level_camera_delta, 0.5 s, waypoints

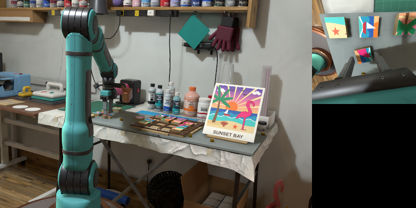R -243 387 1717, 0 100 0, 28 0 96, 58. Camera 440, 1 19 98, 100 -5 0

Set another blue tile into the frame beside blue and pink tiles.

R500518500501499500480
